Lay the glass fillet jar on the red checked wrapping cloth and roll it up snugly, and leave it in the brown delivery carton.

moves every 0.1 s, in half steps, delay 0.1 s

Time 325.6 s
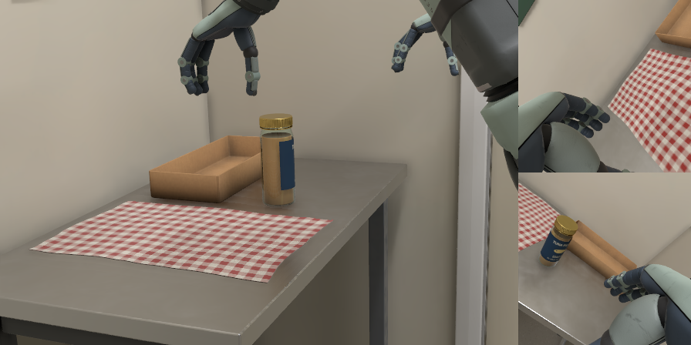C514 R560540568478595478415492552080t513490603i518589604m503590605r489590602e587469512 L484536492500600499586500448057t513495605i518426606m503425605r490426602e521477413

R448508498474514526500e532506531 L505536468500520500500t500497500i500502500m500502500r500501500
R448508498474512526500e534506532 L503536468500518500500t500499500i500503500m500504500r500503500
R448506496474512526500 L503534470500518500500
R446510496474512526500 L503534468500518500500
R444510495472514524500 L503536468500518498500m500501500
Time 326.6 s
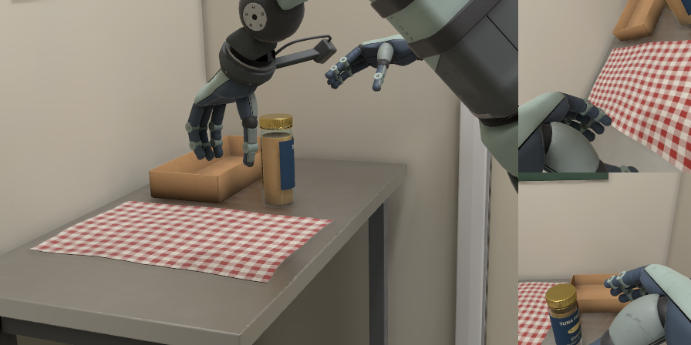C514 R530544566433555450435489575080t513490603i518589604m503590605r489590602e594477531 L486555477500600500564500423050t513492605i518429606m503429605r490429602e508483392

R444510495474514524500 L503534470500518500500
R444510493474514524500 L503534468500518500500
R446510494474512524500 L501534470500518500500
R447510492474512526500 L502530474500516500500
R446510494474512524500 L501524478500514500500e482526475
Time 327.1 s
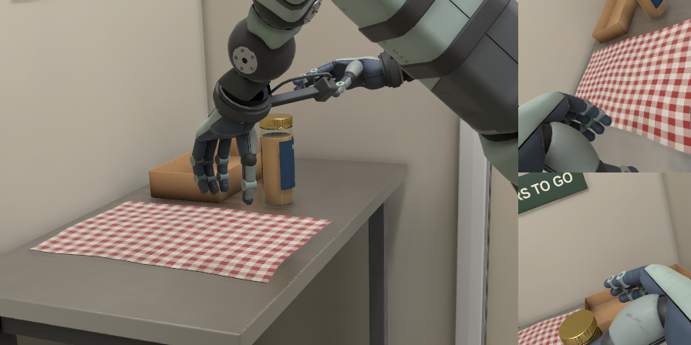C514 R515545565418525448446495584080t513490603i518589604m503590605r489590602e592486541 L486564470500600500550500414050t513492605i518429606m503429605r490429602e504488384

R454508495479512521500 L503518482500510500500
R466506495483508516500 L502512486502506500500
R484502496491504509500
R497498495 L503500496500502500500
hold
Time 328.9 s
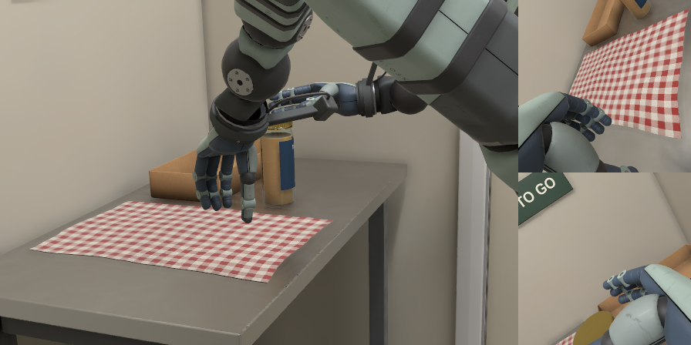C514 R506553563413509451451500587080t513493604i518587605m503589605r490588602e589500552 L486567467500600500545500411050t513492605i518429606m503429605r490429602e502491381

R484574487t500499500
R484572485
R484570485e492574527
R488556488e495560519
R493536493e494544511
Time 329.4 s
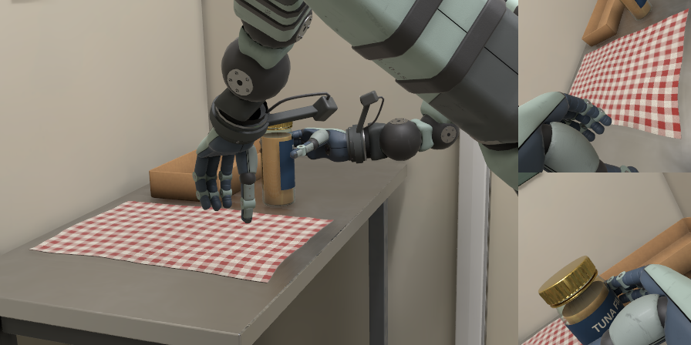C514 R501573560413509452452500588080t512491604i518587605m503588605r489588602e585518559 L486567467500600500545500411050t513492605i518429606m503429605r490429602e502491381

R497518493e493524505
Re496510501
hold
hold
hold
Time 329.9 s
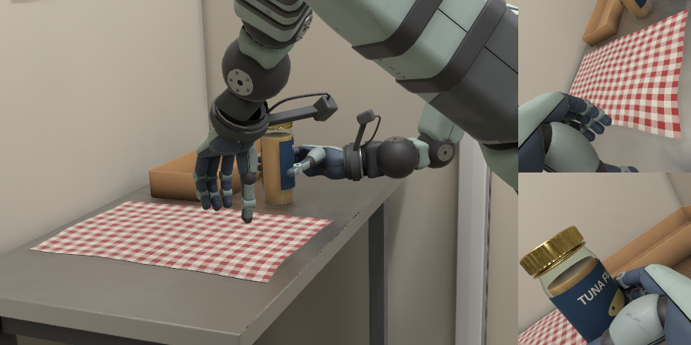C514 R500576560413509452452500588080t513491604i518587605m503588605r489588602e585520559 L486567467500600500545500411050t513492605i518429606m503429605r490429602e502491381

hold
R500498498t500503501i500497501m500496500r500497500
Rt500505501i500495501m500495500r500495500
Ri500496500m500495500
Rt500505500i500497500m500495500r500495500
Ri500497499m500495500r500495500
Rt500503500i500496500m500495500r500495500
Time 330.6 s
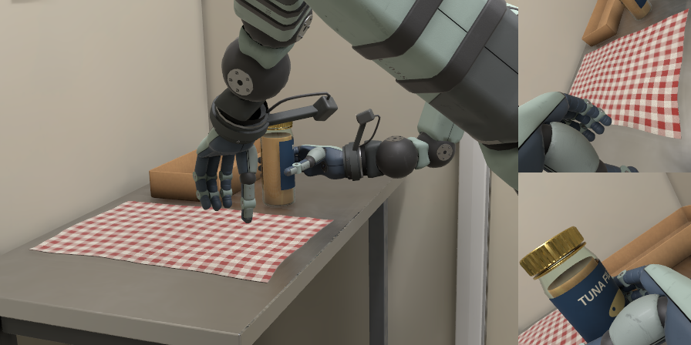C514 R500576560413509452452500588070t513498605i518581606m503580605r490582602e585520559 L486567467500600500545500411050t513492605i518429606m503429605r490429602e502491381

Rt500504500i500496500m500495500r500495500
Rt500504500i500495500m500495500r500495500
Ri500495500m500495500r500495500
Rt500503500i500496500m500495500r500495500
Rt500504500i500495500m500495500r500495500
Ri500495500m500495500r500495500
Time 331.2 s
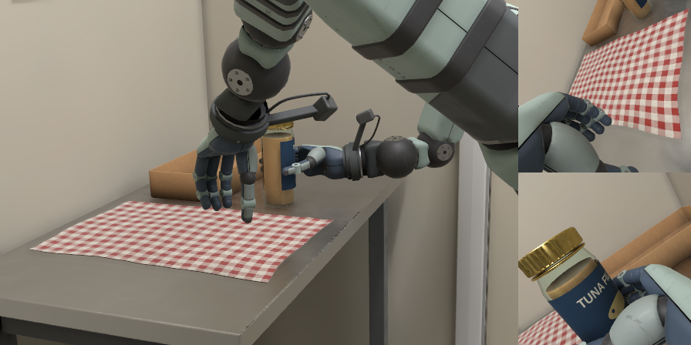C514 R500576560413509452452500588058t513503605i518574605m503573605r490574602e585520559 L486567467500600500545500411050t513492605i518429606m503429605r490429602e502491381

Rt500504500m500495500r500495500
Rt500500499i500495500m500498500r499500500
Rt500499500i500495500m500501500r500501500
Ri500495500
Rt500511500m500497499r500499500
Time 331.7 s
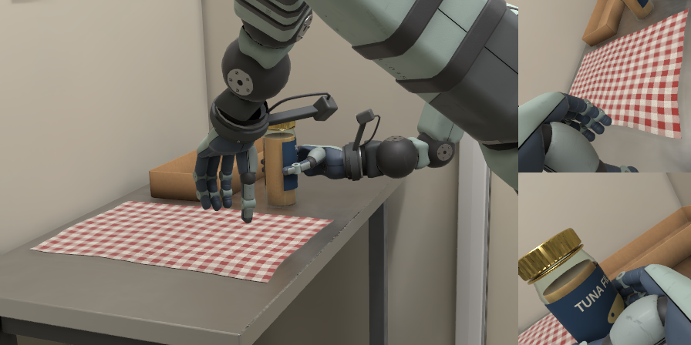C514 R500576560413509452452500588053t513503604i518568605m503570605r489572602e585520559 L486567467500600500545500411050t513492605i518429606m503429605r490429602e502491381

Rt502530496i500487498m500491498r500496500
Rt504545487i499478495m500486497r500494500
Rt504546485i499474493m500486497r501493499
Rt504546484i499472492m500483496
Ri500471492r501492499
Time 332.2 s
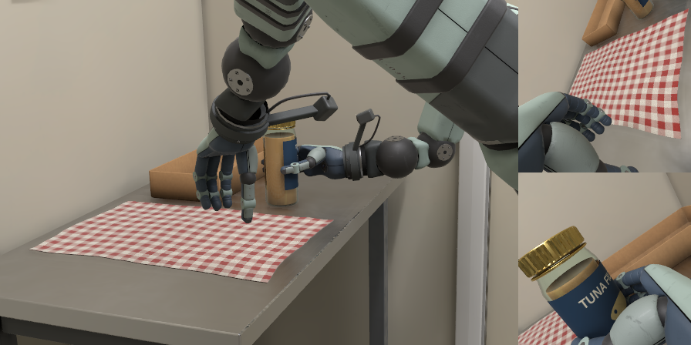C514 R500576560413509452452500588046t513509604i517568605m503569605r490570602e585520559 L486567467500600500545500411050t513492605i518429606m503429605r490429602e502491381

hold
Rm501483496
hold
R499488496502498498500
R491468491509496493500
R485454481516492486500
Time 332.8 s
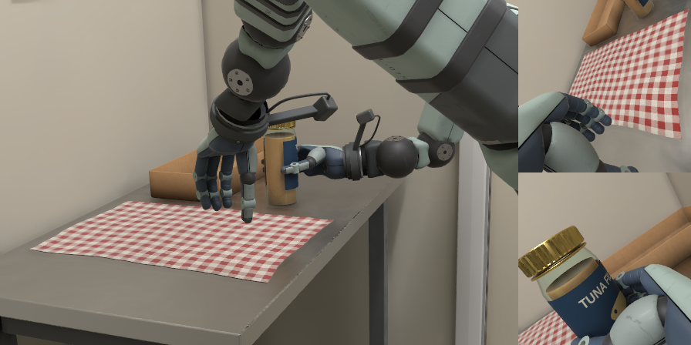C514 R500575560413510451451500587046t513509604i518567605m503569605r490570602e585517558 L486567468500600500545500411050t513492605i518429606m503429605r490429602e502491381

R478454474521490481500
R476464472526490478500
R474476472528488476500
R474486474528488474500
R474488474526488474500
